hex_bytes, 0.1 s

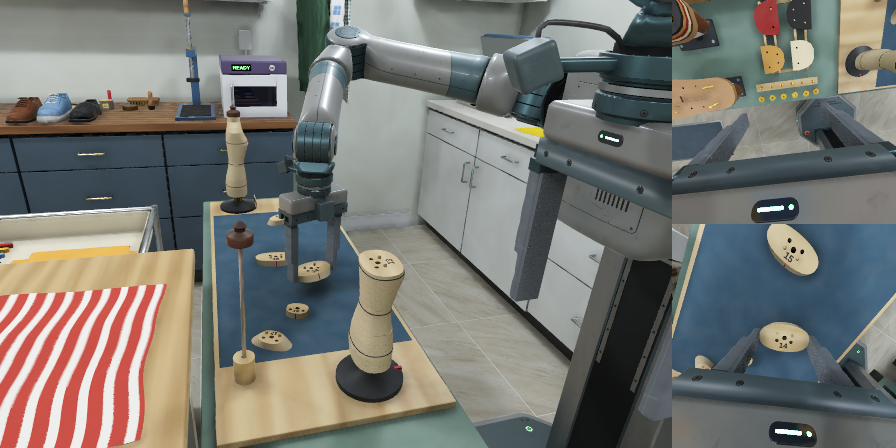R -33 455 813, -1 100 0, 80 0 60, 82. L 197 212 290, 0 100 0, -27 0 96, 128. Base. Camera 509, 1 40 92, 100 -3 0

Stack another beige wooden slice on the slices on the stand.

7747C26BE80180A6F3651800800800800800800000800800800
